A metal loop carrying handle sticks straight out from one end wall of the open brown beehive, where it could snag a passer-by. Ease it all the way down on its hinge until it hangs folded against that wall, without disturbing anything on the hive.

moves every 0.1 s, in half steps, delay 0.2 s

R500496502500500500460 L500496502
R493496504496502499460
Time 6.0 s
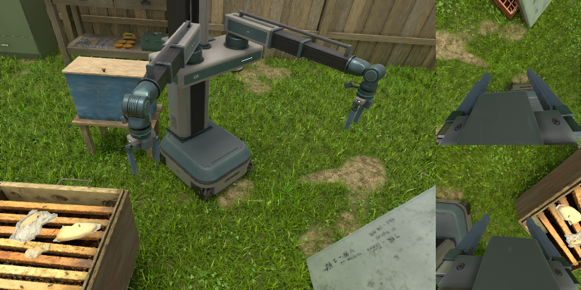C540 R445670418499600500427499431080e449607444 L658670498500600500426500432080e641607517

R479496505489508498460
R463494508483514496500 L498496502
R451492511476518493460
R443488513472520494460
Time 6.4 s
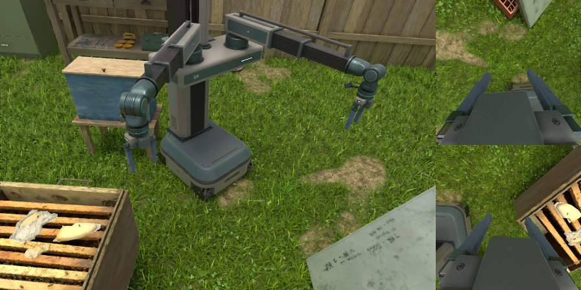C540 R442670419500600495425497434066e447607446 L658670498500600500426500432080e641607517

R439484512470522495460
R435482513470522495470
R433478513472522494500
R431476514472520494500
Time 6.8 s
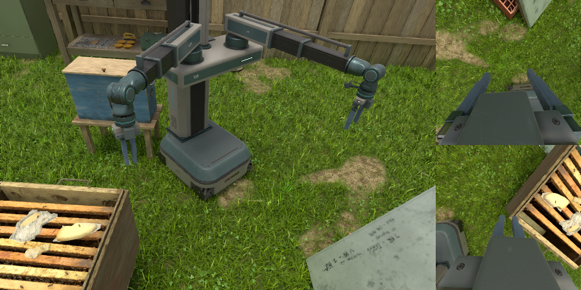C540 R430668421503597475415489448008e437607460 L658670498500600500426500432080e641607517

R427472514472520494500
R424468517472522492500
R422466520472522492500
R421464522472522494500
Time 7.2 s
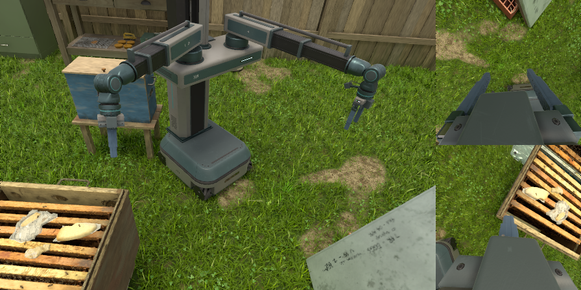C540 R415663423502589455408484465000e425607473 L658670498500600500426500432080e641607517

R419462523472522496500
R416458525472520494500
R414456530472520494500
R411454533472522494500
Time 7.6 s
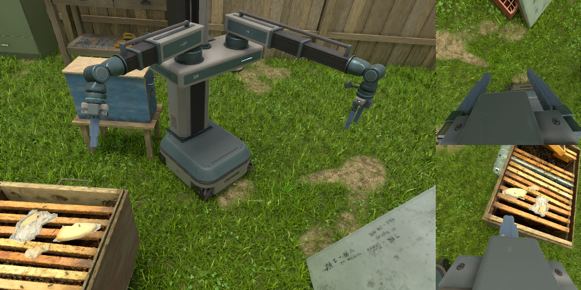C540 R398656428498578437403484483000e414607487 L658670498500600500426500432080e641607517

R411452535472522494500
R408452537472522494500
R405450540472522494500
R414454538474518496500
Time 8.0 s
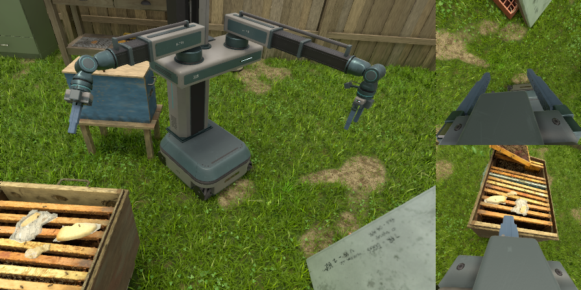C540 R378647434491563423401488502000e402607500 L658670498500600500426500432080e641607517

R434462534479514497500
R458474522487510497500
hold
R497496503
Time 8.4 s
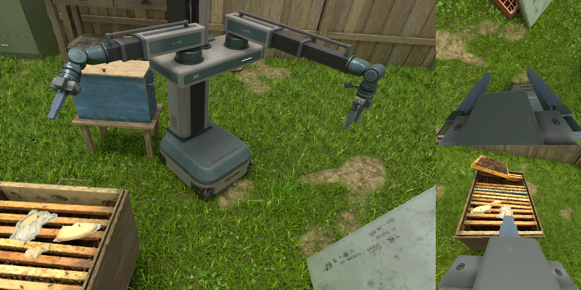C540 R362639442483550415401493516000e392607511 L658670498500600500426500432080e641607517

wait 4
R503496503
hold
hold
hold
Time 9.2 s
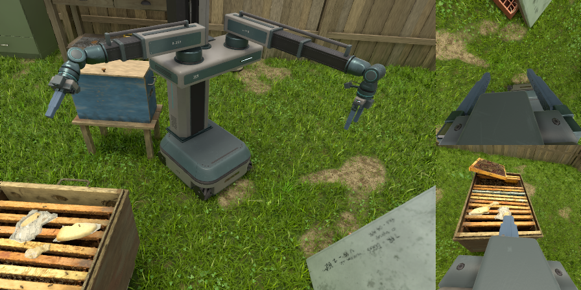C540 R361639442482550415402493517000e391607512 L657670498500600500426500432080e641607517

R500500502 L500500502
R500504502e500508500 L500506502e500508500
R500514502e500516500 L500514502e500516500
R498522502e500526500 L500524502e500526500
R498530500e500534500 L500532500e500534500
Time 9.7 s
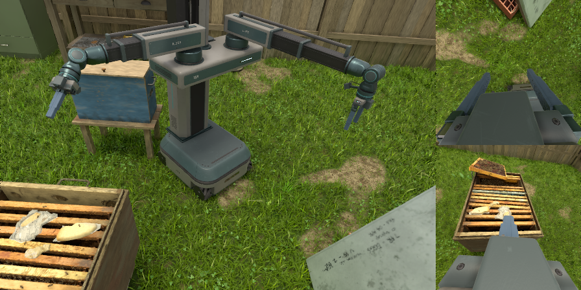C540 R361640442482549415402493517000e391608512 L658671498500600500426500432080e641608517

R500538500e502540498 L500540500e500540500
R500546502e502544498 L500546502e500544500
R500552502e502546498 L500554502e500546500
R500552502e500544498 L500554502e500544500
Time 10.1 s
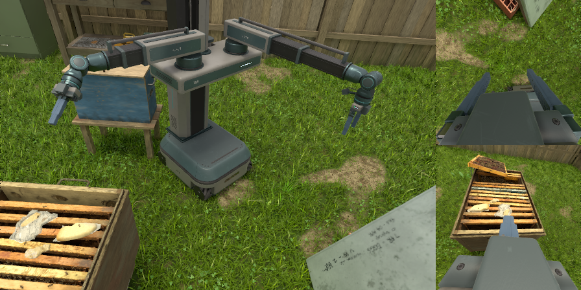C540 R361647442482550415402493517000e391615512 L658679498500600500426500432080e641615517

R500550502e502544498 L500554500e500544500
R500548502e500544500 L500556502e500544500
R500546502e500544500 L500554502e500544500
R500546502e502544500 L500554502e500544500
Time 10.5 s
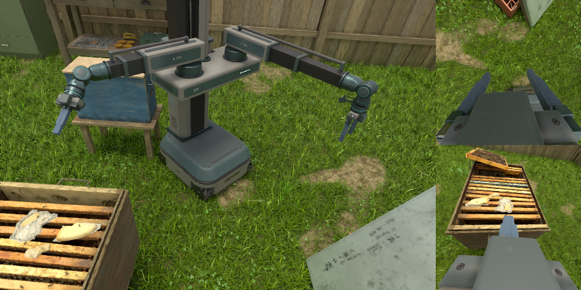C540 R361658442482551416402493517000e391625512 L658689498500600500426500432080e641625517

R500548502e500544500 L500556502e500544500
R500548502e500544500 L500556500e500544500
R500548502e500544500 L500556500e500544500
R500548502e500544500 L500558502e500544500
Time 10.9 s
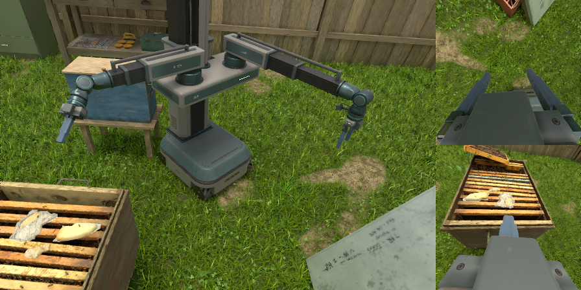C540 R361668442482551416402493517000e391635512 L658699498500600500426500432080e641635517

R500548502e500544500 L500558502e498544502
R500548502e500544500 L500558502e500544500
R500548502e500544500 L500556500e500544500
R500546502e500544500 L498556502e498544500
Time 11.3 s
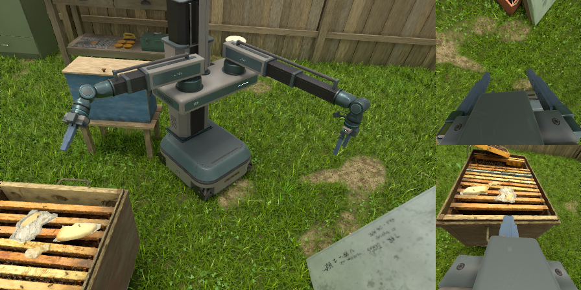C540 R361678442482551416402494517000e391645512 L658709498500600500426500432080e642645517

R498546500e500544500 L498556502e498544500
R498544500e500544500 L500554502e500544500
R500546502e502544500 L500556500e500544500
R500548502e502544500 L500556500e500544500
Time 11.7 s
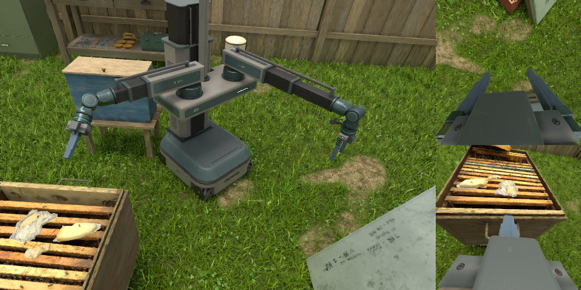C540 R361688442482551416402493517000e391655512 L658719498500600500426500432080e641655517

R500548502e502544500 L500556500e500544500
R500548502e502544500 L500556502e500544500
R500546502e502544500 L500556502e500544502
R500546502e500544500 L500554502e500544500
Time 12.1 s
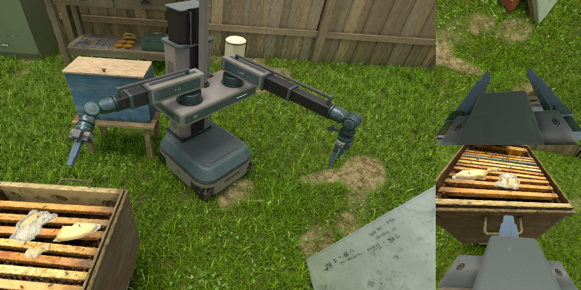C540 R361698442482551416402493517000e391665512 L658729498500600500426500432080e641665517

R500544502e500544500 L500554500e500544500
R500540500e500544502 L500548500e500544500
R500532500e502542502 L500540500e500542500
R500524502e502530502 L500528502e500530502
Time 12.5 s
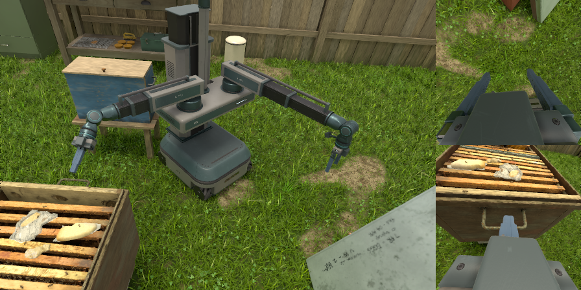C540 R361708442482551416402493517000e391675512 L658739498500600500426500432080e641675517

R498512502e500518502 L500514502e500518502
R498504502e500506500 L500504502e500506500
hold
hold
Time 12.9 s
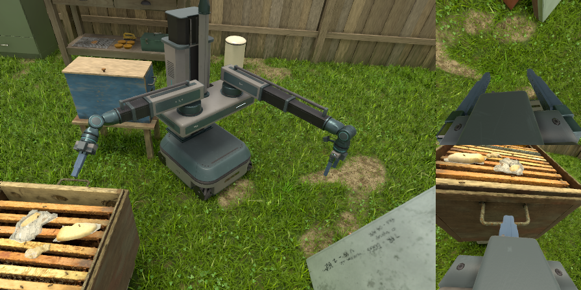C540 R361713442482549415402493517000e391682512 L658745498500600500426500432080e641682517

R500506498504500501500
R501516496510500500500
R502526498514500499500
R500532502518500500500
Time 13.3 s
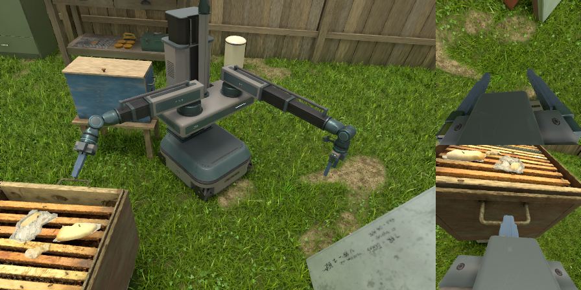C540 R361714442482552416402493516000e391682512 L658745498500600500426500432080e641682517

R500538500524500499500
R499544496526500498500
R500544492528500498500
R499540488528500498500
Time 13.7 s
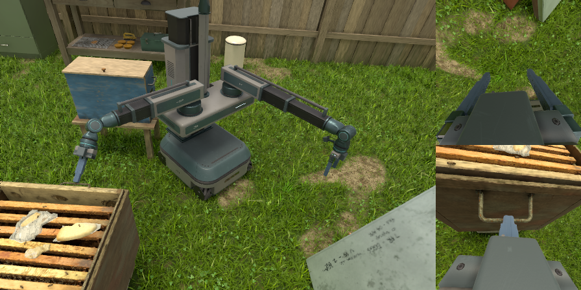C540 R361722442483564425402491515000e391682507 L658745498500600500426500432080e641682517

R500534482524500499500
R499528476522500499500
R498520472516500498500
R497514470512500499500
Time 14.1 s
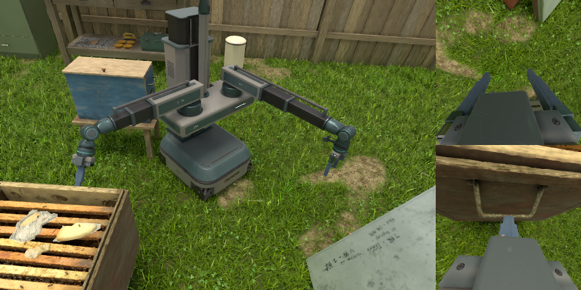C540 R361730438483577439402489514000e389682496 L658745498500600500426500432080e641682517

R498508472508500500500
R498504474506500499500
R499502478
R500500482502500500500
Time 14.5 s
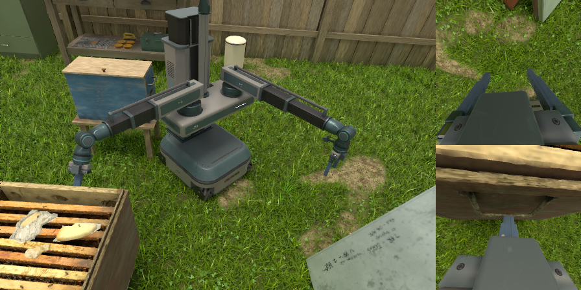C540 R360734432483582446402488513000e387682486 L658745498500600500426500432080e641682517

R500498490
hold
hold
R501490522494500501500
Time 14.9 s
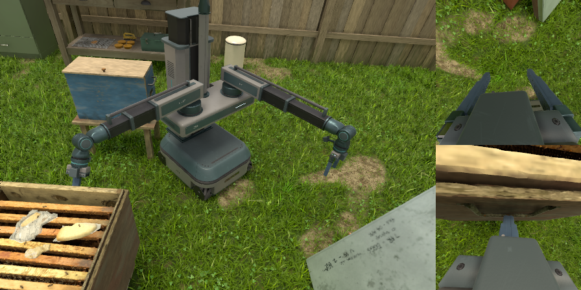C540 R360734429484584448401489513000e387682482 L658745498500600500426500432080e641682517

R503484551488500501540
R505476577484500502540
R505470587480500501540
R506468589480500501540
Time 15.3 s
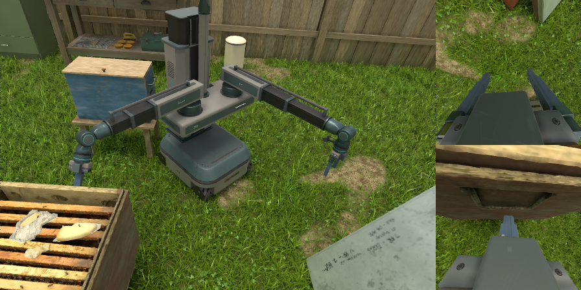C540 R360733436483581443401489513000e388682488 L658745498500600500426500432080e641682517

R505472583482500502540
R504478563486500501540
R502484543490500500538
R501490520
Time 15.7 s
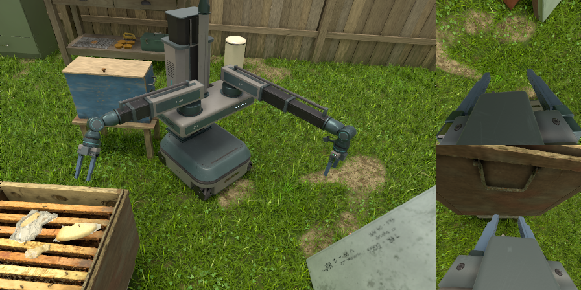C540 R361727454483572433402490514049e391682510 L658745498500600500426500432080e641682517

hold
R500498500
hold
hold
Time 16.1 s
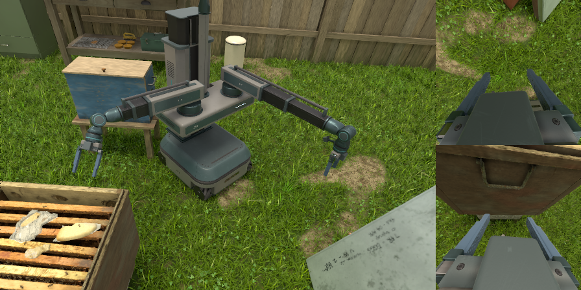C540 R361726458483570430402491515080e392682517 L658745498500600500426500432080e641682517

R500498502
hold
hold
hold
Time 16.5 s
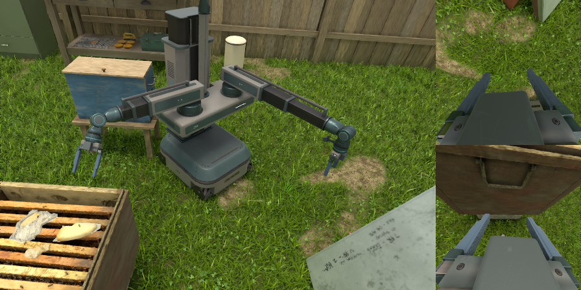C540 R361726458483570431402491515080e392682517 L658745498500600500426500432080e641682517

hold
hold
hold
hold
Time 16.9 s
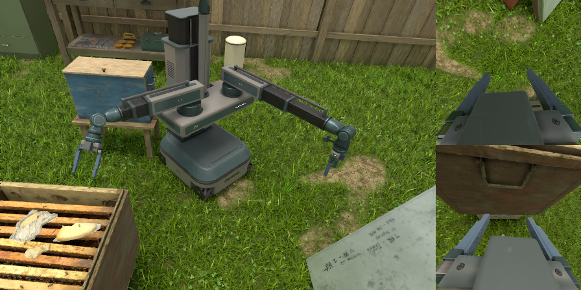C540 R361726458483570431402491515080e392682517 L658745498500600500426500432080e641682517

done
